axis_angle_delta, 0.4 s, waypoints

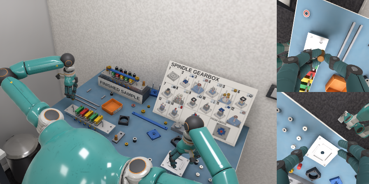R 298 -332 133, 0 0 -100, -65 76 0, 64, tips 0 -41 145, 12 40 147, -12 40 146. L 373 387 115, 1 -1 -100, 96 29 0, 4, tips 0 10 145, 12 -11 146, -12 -11 147. Base. Camera -378 -455 1014, 69 38 -62, 53 -85 7

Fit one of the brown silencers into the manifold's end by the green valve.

right position: 0.0 0.0 0.0; gripper: 6.4; thumb: 0.0 0.0 0.0
left position: -0.5 0.9 -3.4; rotation: 0.07 0.10 0.99 3.9; gripper: 0.0; thumb: 0.0 -1.0 -0.4; index: 0.0 0.7 -0.3; middle: 0.0 0.9 -0.3
base: 0.0 0.0 0.0
